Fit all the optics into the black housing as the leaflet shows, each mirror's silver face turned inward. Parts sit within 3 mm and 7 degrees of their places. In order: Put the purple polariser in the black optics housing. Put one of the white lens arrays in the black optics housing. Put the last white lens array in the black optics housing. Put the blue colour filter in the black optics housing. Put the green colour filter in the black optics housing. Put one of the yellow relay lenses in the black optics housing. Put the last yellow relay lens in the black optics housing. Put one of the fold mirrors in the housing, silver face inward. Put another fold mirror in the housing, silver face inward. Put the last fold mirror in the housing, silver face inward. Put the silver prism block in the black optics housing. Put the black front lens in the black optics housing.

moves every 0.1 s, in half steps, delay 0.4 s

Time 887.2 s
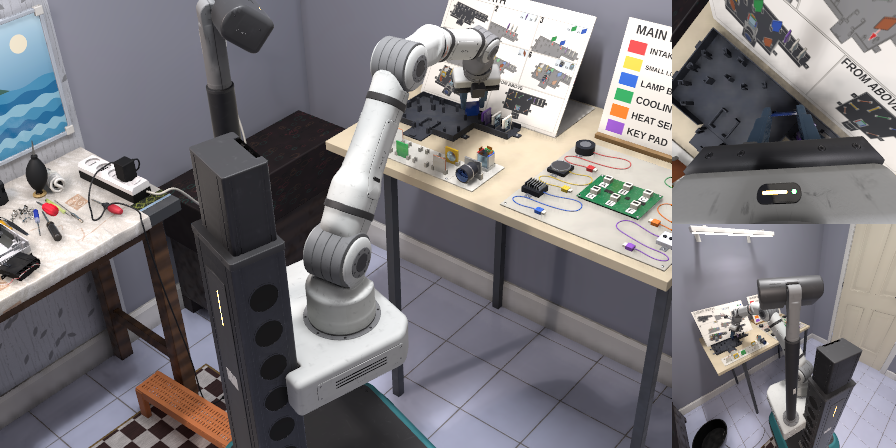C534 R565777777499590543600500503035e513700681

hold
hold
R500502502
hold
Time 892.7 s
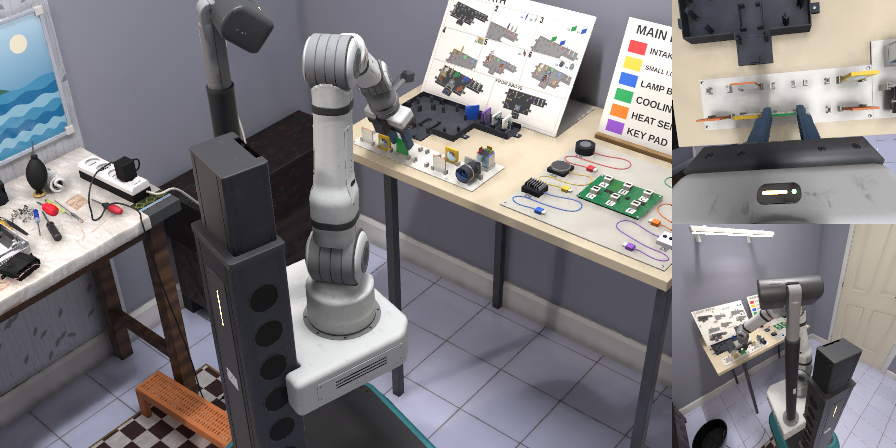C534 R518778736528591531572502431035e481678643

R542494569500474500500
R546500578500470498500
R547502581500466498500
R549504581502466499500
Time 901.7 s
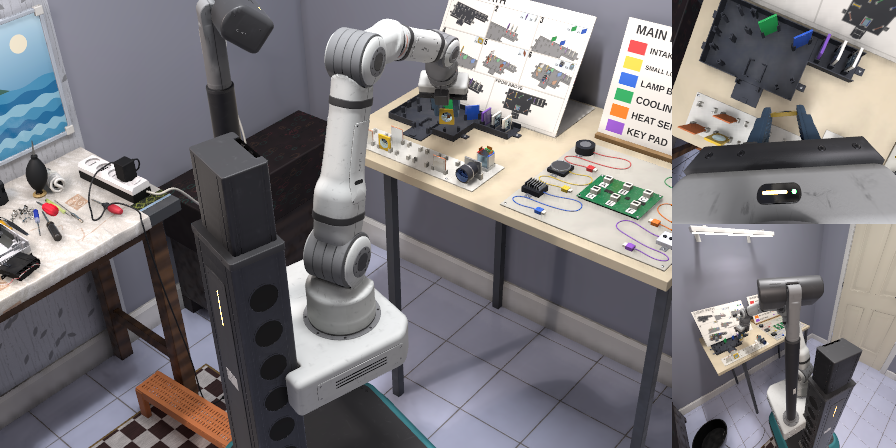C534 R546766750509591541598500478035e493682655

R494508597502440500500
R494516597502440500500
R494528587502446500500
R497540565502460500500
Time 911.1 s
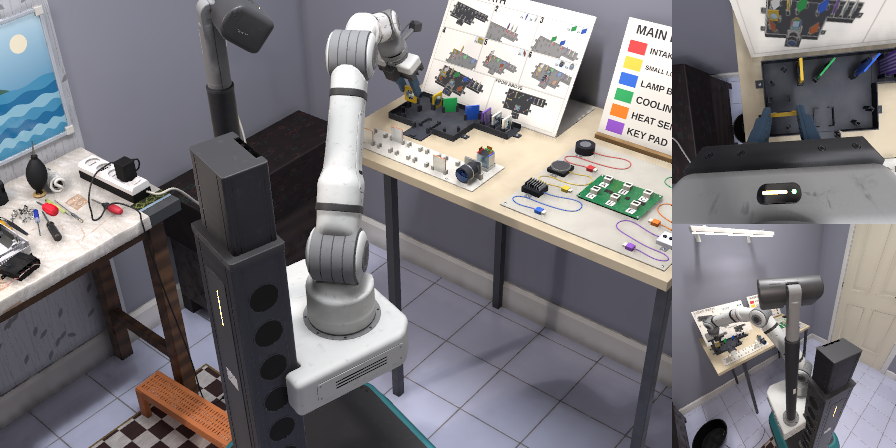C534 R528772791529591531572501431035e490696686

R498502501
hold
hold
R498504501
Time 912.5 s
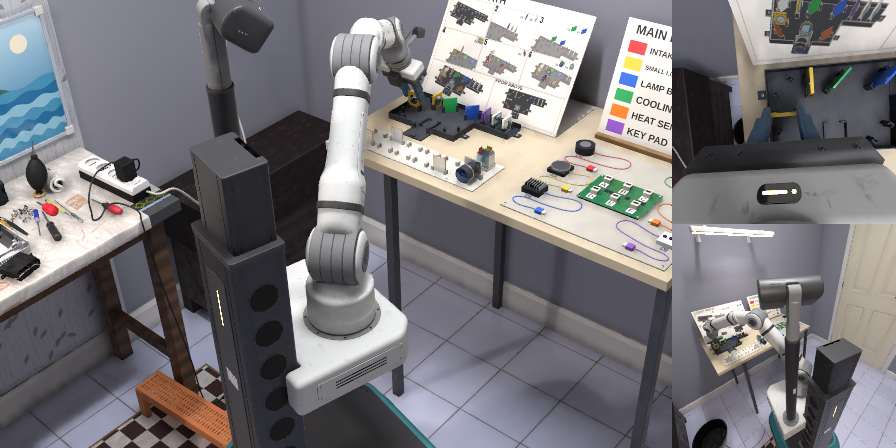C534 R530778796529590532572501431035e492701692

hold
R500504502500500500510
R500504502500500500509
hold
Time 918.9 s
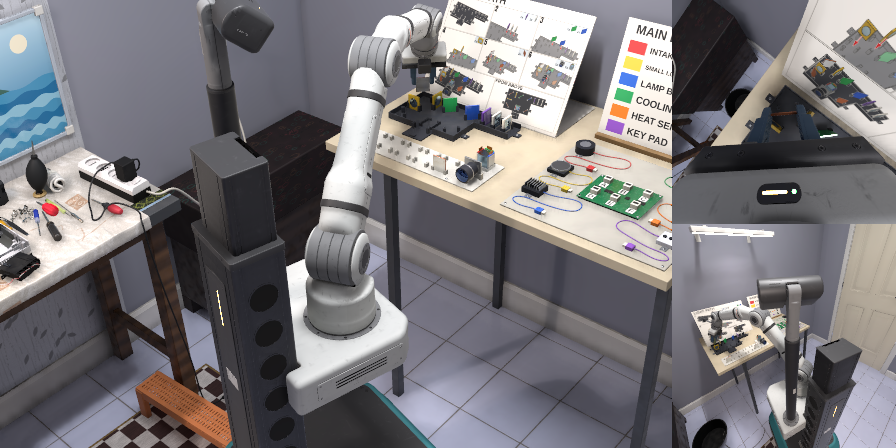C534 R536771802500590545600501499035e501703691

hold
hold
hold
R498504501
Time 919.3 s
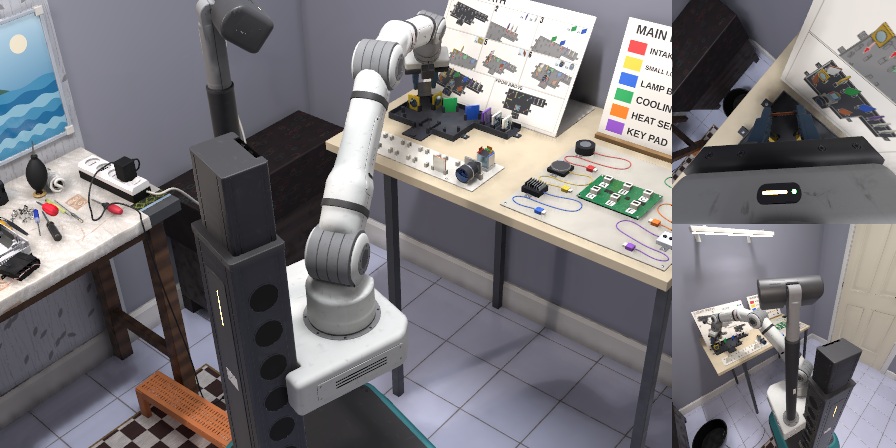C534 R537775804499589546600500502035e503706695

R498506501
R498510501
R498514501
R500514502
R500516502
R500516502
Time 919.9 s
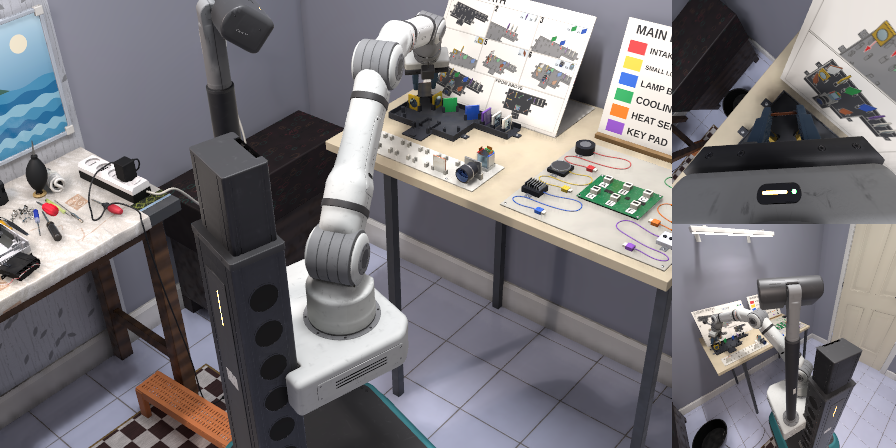C534 R537775804499589546600500502035e503706695

R498514501
R498514501
R498512501
R498508501
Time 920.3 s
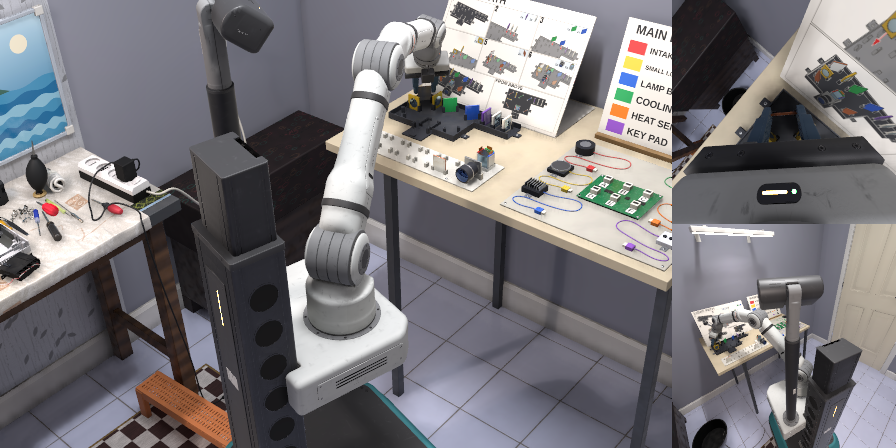C534 R537778804499589545600500502035e503707695

hold
hold
R498506501500500500510
R498506501500500500509
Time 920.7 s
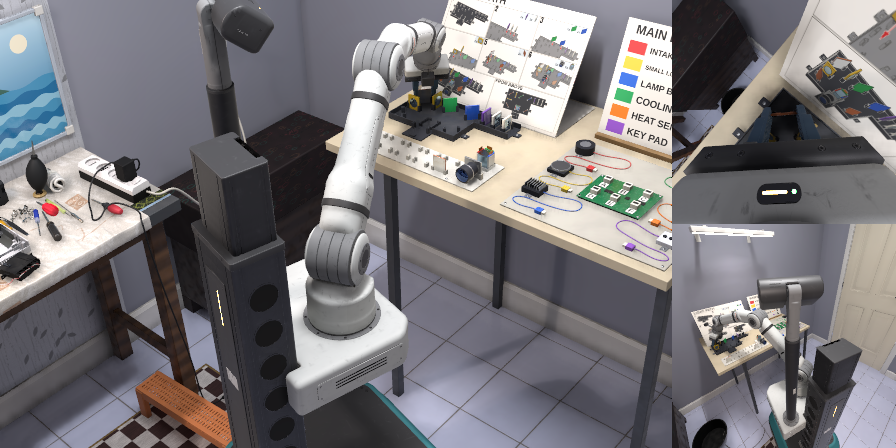C534 R537780804499589546600500502035e503707695

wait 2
R500498502
R500492502
R500480502
R500460502
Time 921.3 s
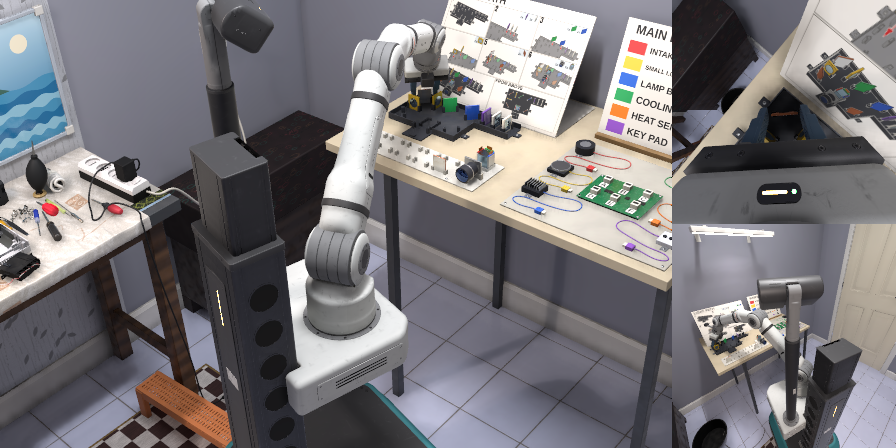C534 R537780804499589546600500502044e503707695

R497442497500502500500
R487438487500506500500
R474448471498514500500
R460470452498522500500
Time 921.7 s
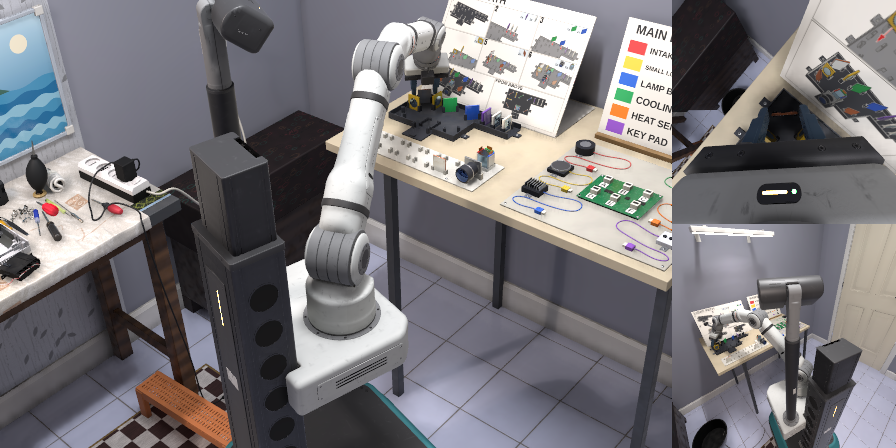C534 R537778804499589546600500502044e503706695

R450488439500530500500
R444496432500532502500
R442500431498532501500
R442502429498534500500
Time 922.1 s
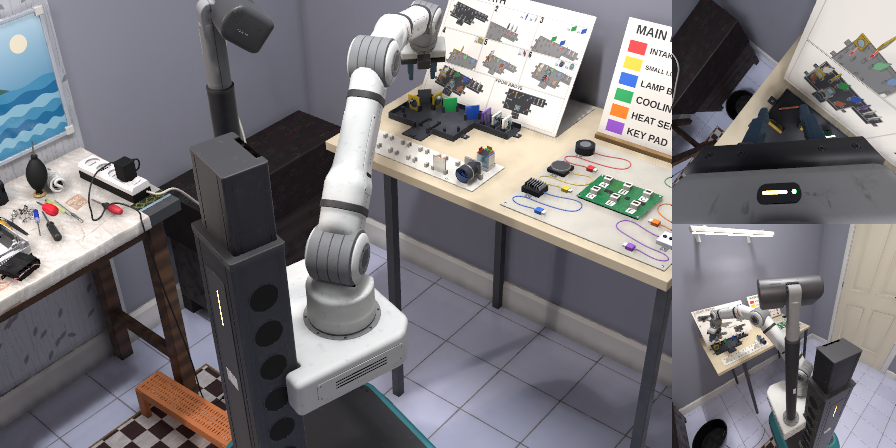C534 R534765800501589546600500497044e500701690

R441504429498534500500
R441504429498532500500
R442508429498532501500
R442520429500534502500
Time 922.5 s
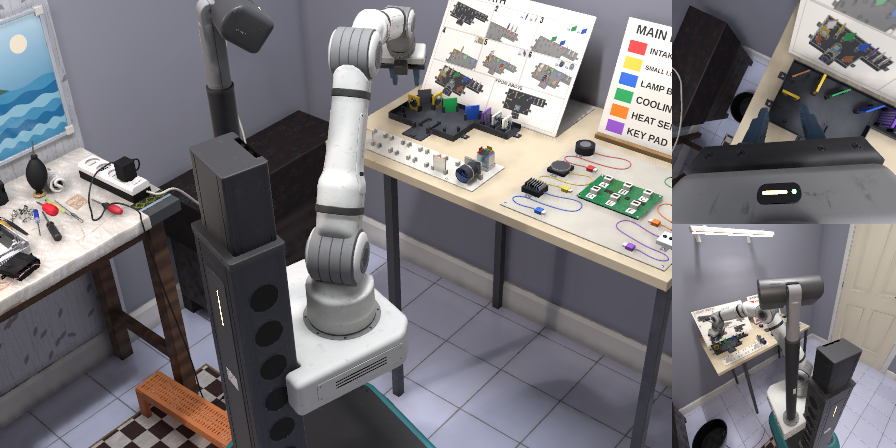C534 R523763786511589544597501474044e490690676

R444532432500534500500
R448544439498530500500
R460546452498524501500
R474534471500514502500
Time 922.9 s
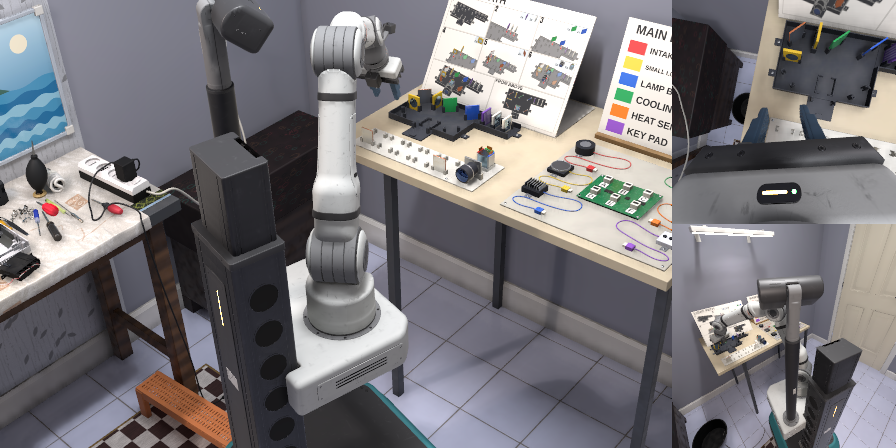C534 R509764768522589539586501448044e481682660

R487520487500506500500
hold
hold
hold
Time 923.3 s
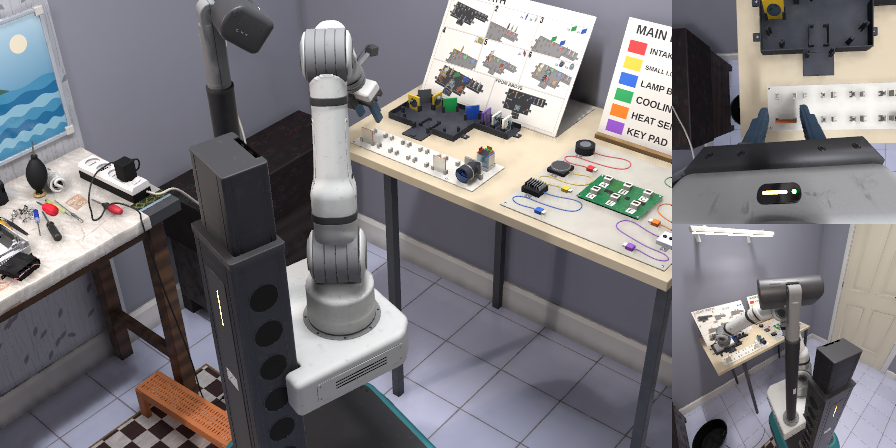C534 R500772757529589534575501433044e478681656

R498514501
R498524501
R500528502
R500526502500500502500
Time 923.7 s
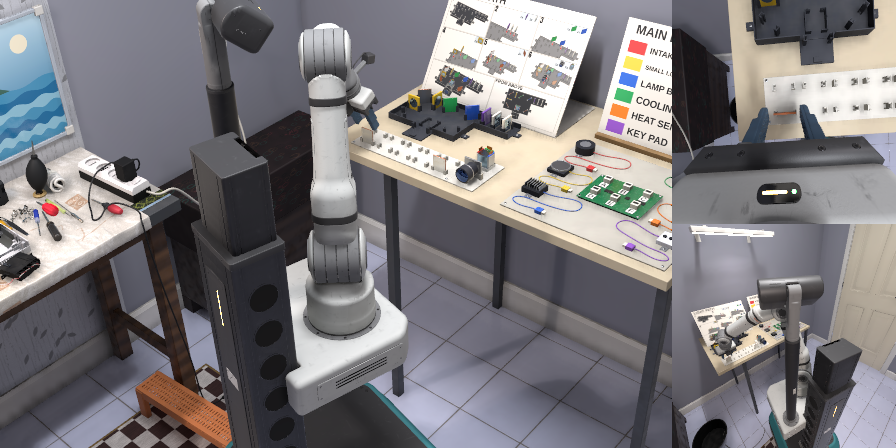C534 R498774755530589533573501431044e477681655

R500520502
R498514500
R498508500
R500504502500500500486
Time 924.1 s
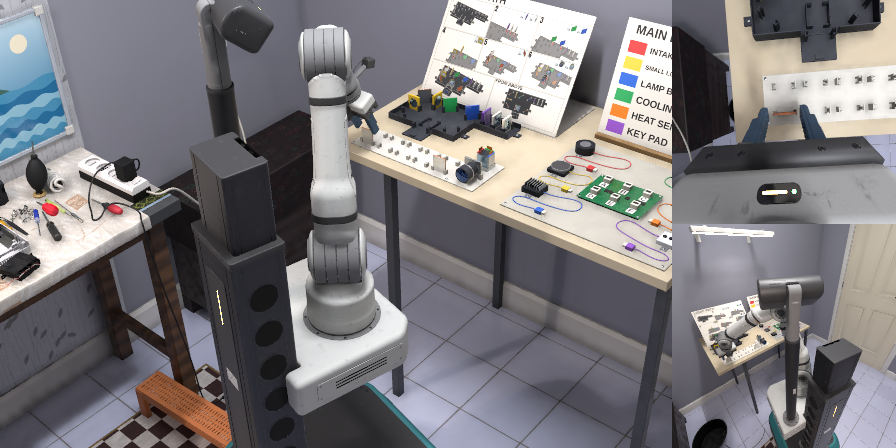C534 R498778755530589533573501431044e477681657

hold
hold
R498504501
R498502501
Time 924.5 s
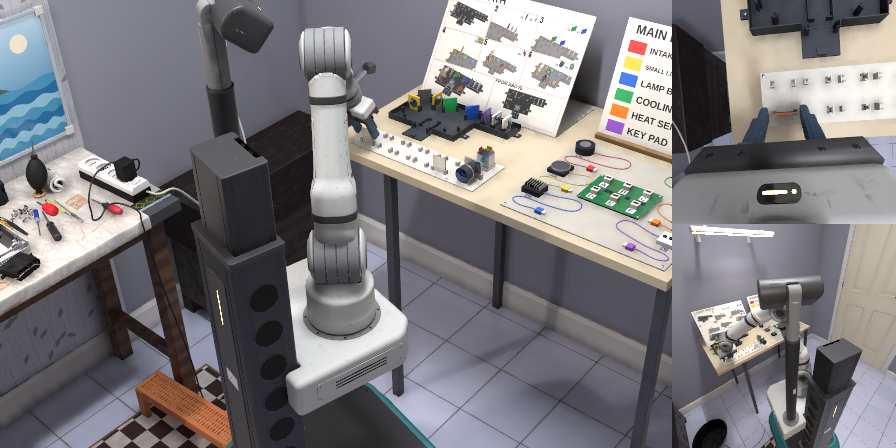C534 R498780755529590533573502431044e478682658

R498496501498500500494
R500486502
R500468502
R499456504500498500500
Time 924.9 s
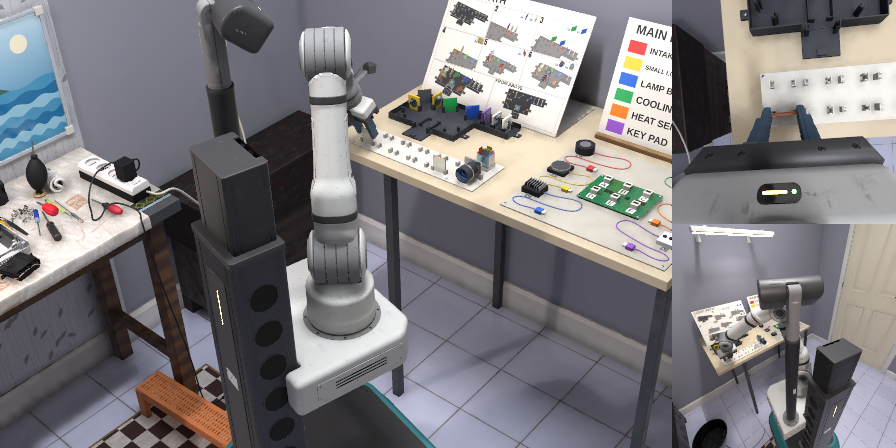C534 R498780755529590533573502431035e478682658

R503462507500490500500
R507480514500478500500
R513492522500462500500
R516500526500448500500
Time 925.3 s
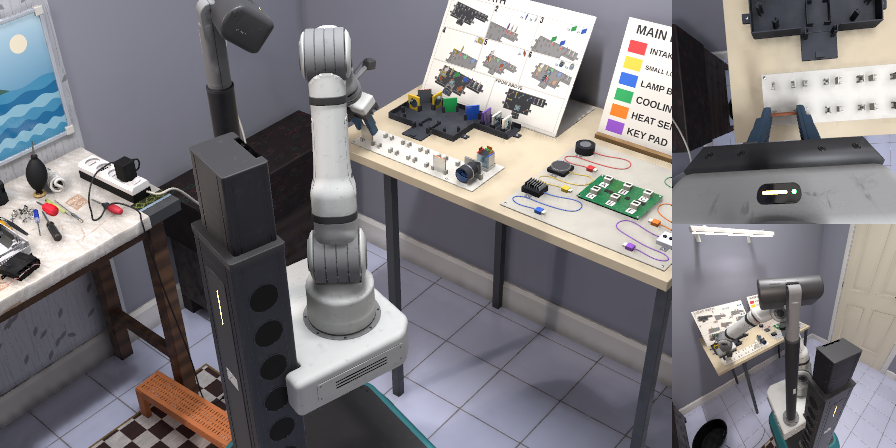C534 R498777755530590533573501431035e478681656

R518502529500442500500
R519502531500440500500
R519502531500438498500
R519504531500438498500
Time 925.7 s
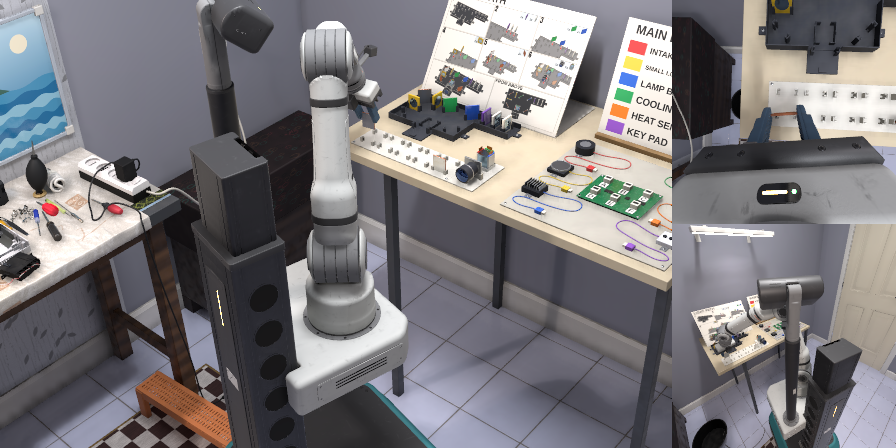C534 R500770757524590537583501444035e479680654

R519504531500438500500
R519504531500438500500
R519504531500438500500
R518502529500438500500
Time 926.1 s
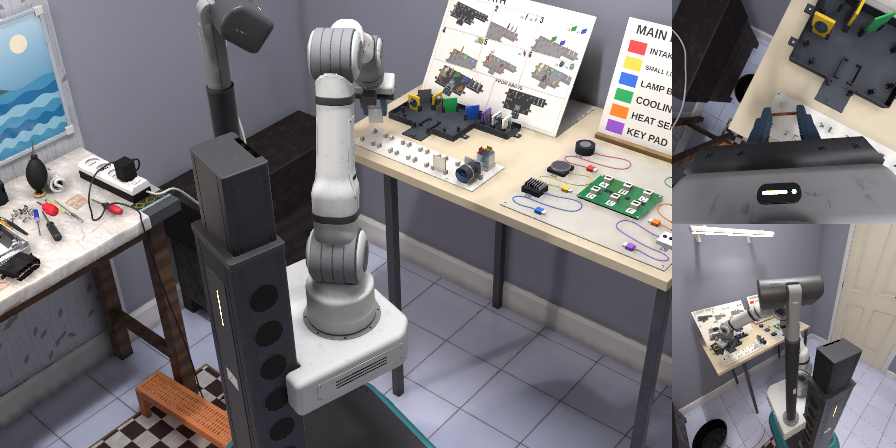C534 R504770763506590544599501485035e483681657

R520504529500438500500
R519504531502438500500
R519504531502438500500
R519504531500440500500
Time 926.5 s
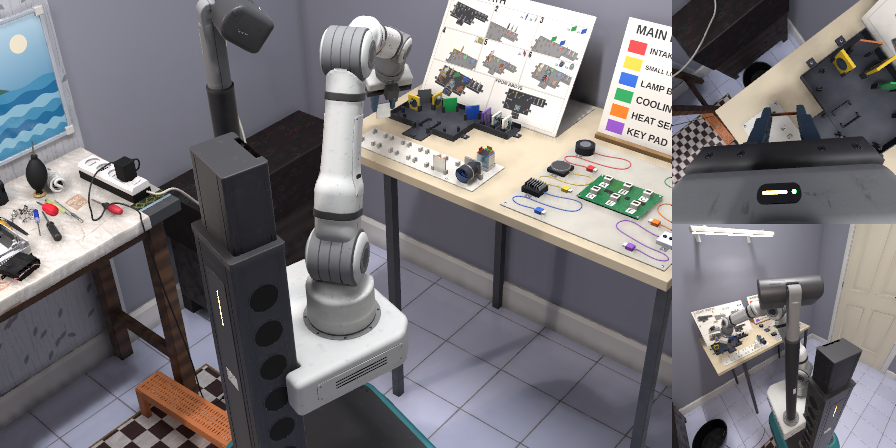C534 R509770770486590542595501531035e489685666

R518504531500440500500
R519504531500440500500
R520504529502438500500
R518508531502440500500
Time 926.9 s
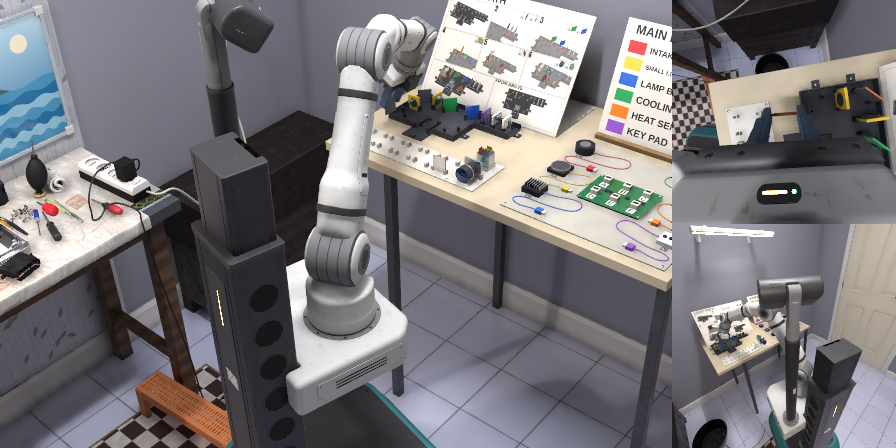C534 R513770776469590532571500570035e497692678

R516518528500446500500
R513524524500456500500
R509522516500470500500
R504516509500484500500
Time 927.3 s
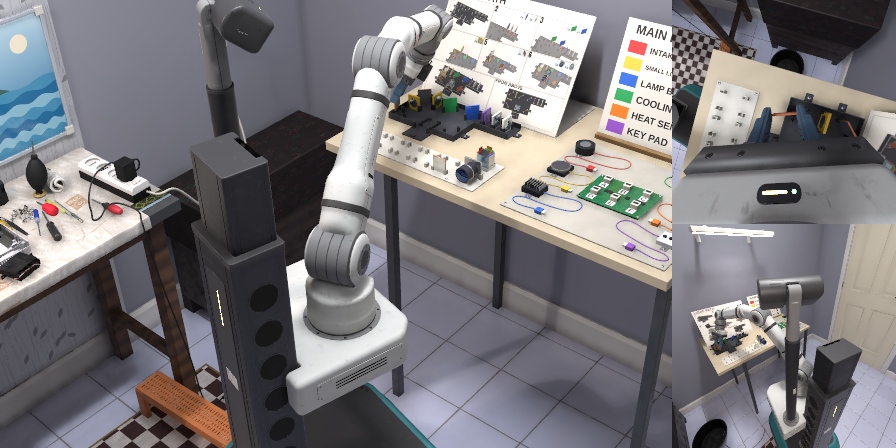C534 R518770782458590515533500595035e504704692

hold
hold
hold
R500504502
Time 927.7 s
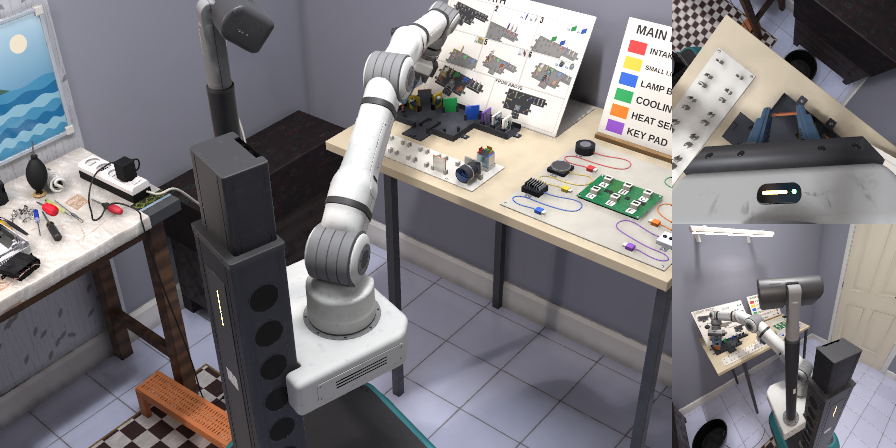C534 R521774787455590500500500600035e509718703

R500506502500500498500
R500508502
R500512502
R500514502
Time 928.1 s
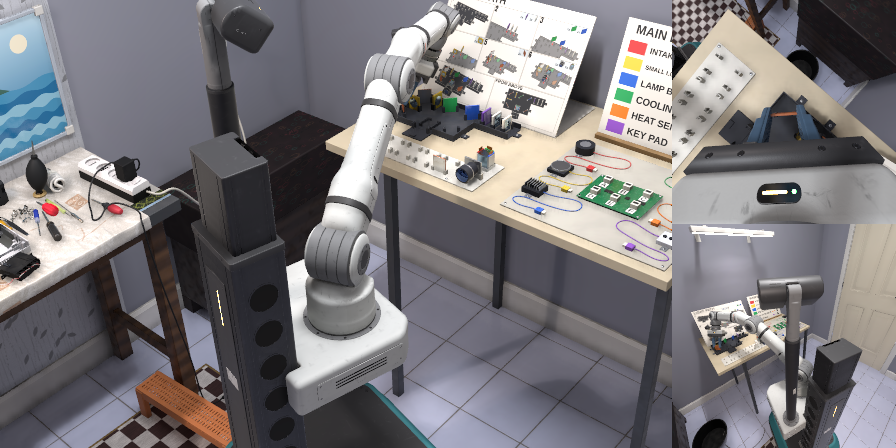C534 R521775787455590499498499600035e509719704

R500514502
R498514501
R498514501
R497514503
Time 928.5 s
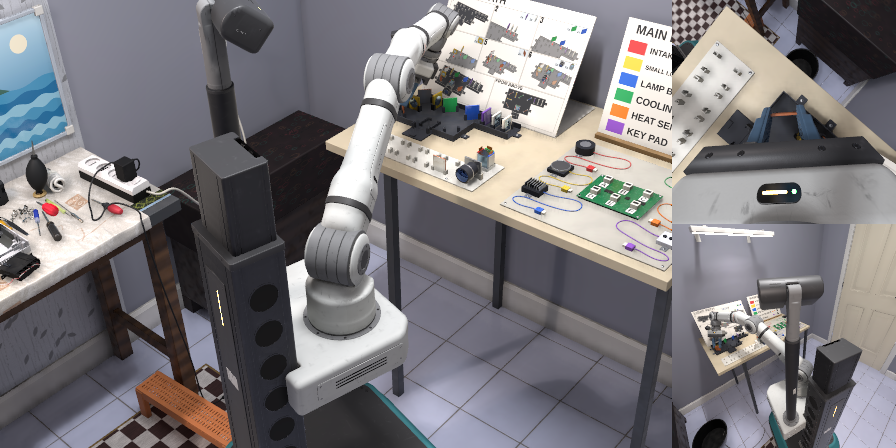C534 R521776787456590500497499600035e509719704

R497516503
R498512501
hold
hold
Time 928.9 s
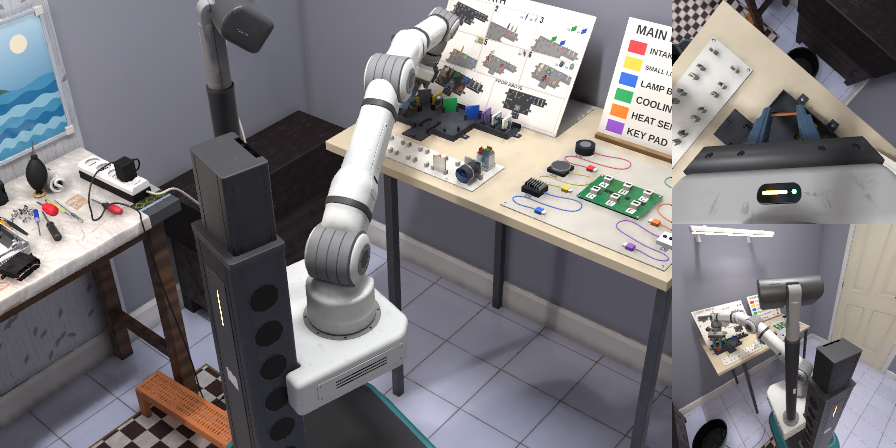C534 R521779787456590500497499600035e509719704

R498504501500500500510
R498504501500500500509
hold
hold
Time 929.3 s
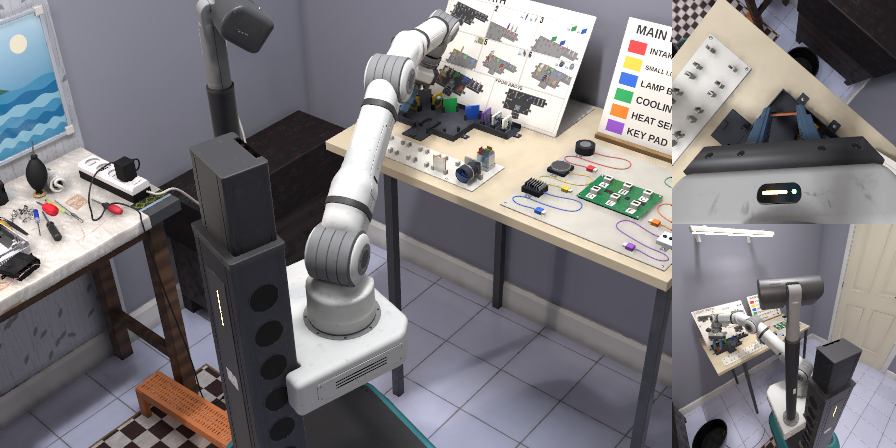C534 R521780787456590500497499600035e509719704

R500500502
R500492502
R500482502
R500470502
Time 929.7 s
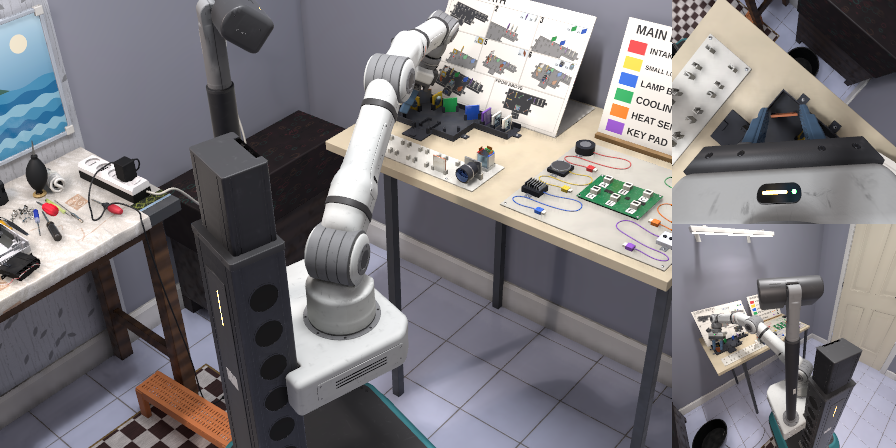C534 R521780787456590500497499600044e509719704

R500468498498506500500
R503478486498514500500
R506492473500526500500
R512498458500542500500
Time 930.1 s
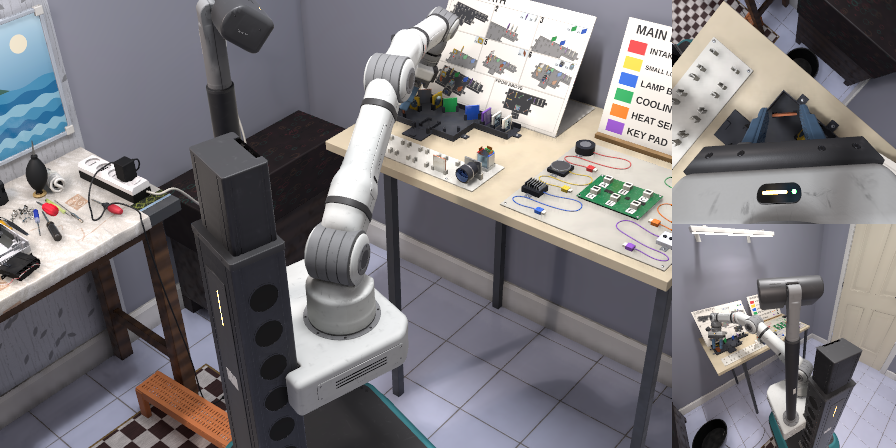C534 R521777787456590500497499600044e509719704

R515500446500554500500
R516500440499560498500
R514500440499560498500
R514502438499560498500
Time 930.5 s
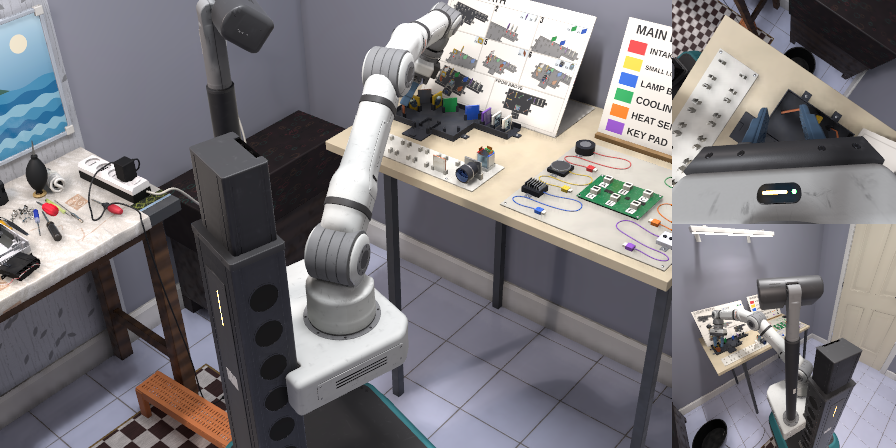C534 R522773783457590506512499599044e508713699

R516502438498560500500
R516502438498560500500
R516502438498560500500
R514502438499560498500
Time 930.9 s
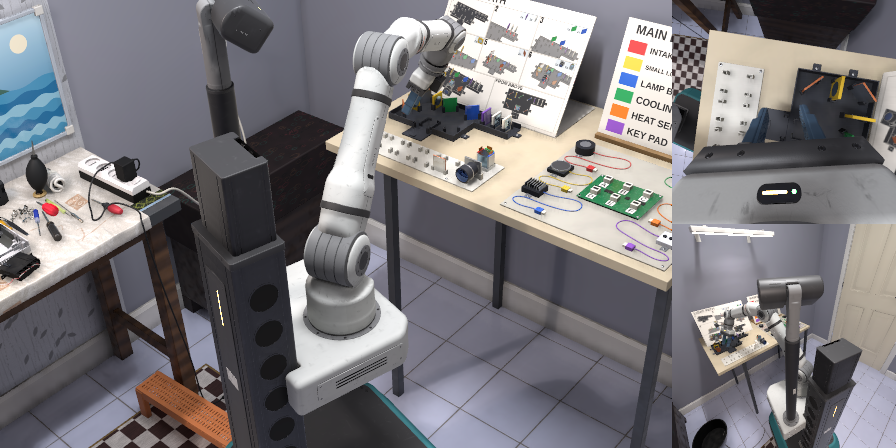C534 R525773769464590524554499584044e504696681

R514502440496560499500
R514500440496560499500
R516502440498562500500
R516502438498562500500
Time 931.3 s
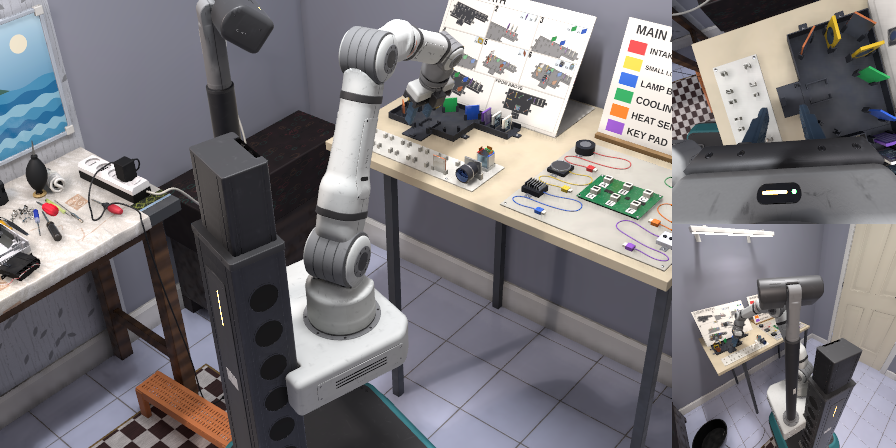C534 R529773755478590537586500551044e498686665

R516502438498560500500
R516500440498560500500
R514502440498562500500
R514502440498562500500
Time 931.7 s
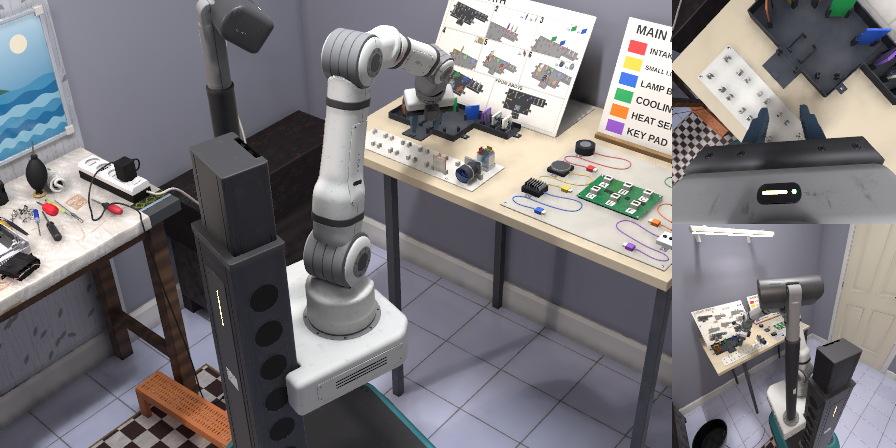C534 R532773742496591542600501508044e490681650

R514504442498558500500
R512506447498552501500
R511510460498542501500
R505510477498526500500
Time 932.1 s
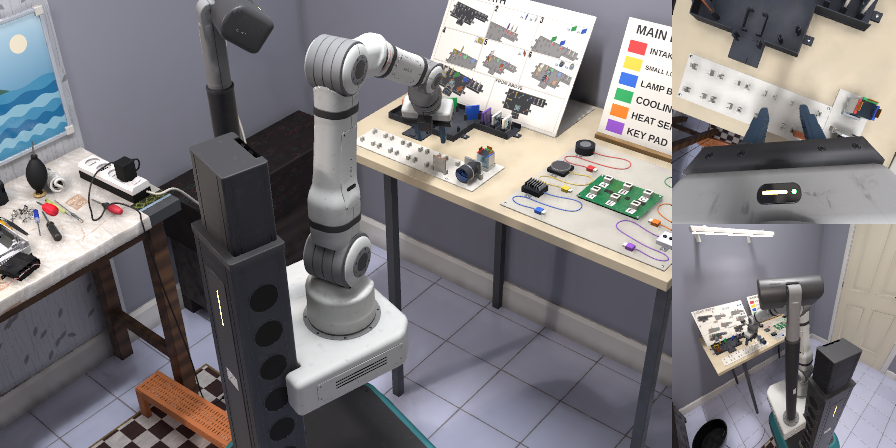C534 R536773728515591539593501463044e483678639

R502508490500514500500
hold
hold
hold
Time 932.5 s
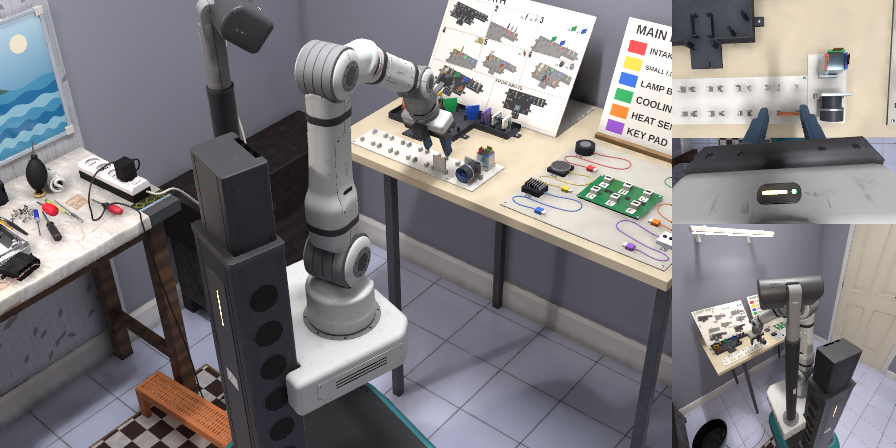C534 R538774717526591531575501434044e479678632

R497512503
R497524503
R500528502
R500526502
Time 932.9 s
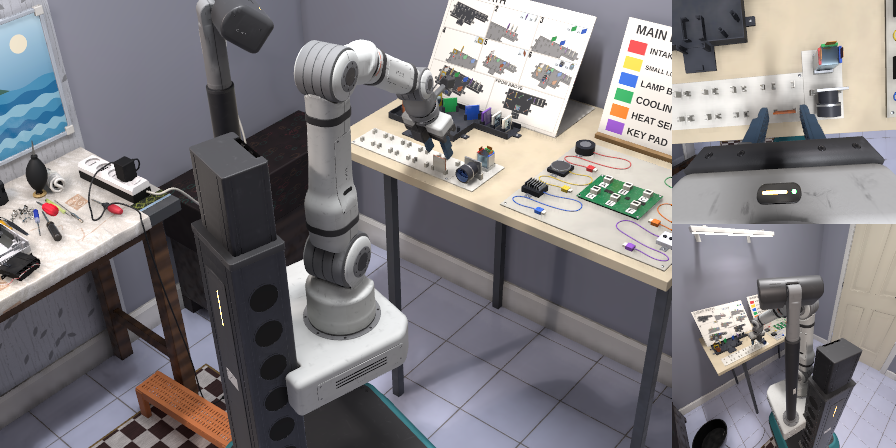C534 R538774717527591530572501431044e478678632

R498520501
R498514501
R498508501
R498504501500500500486
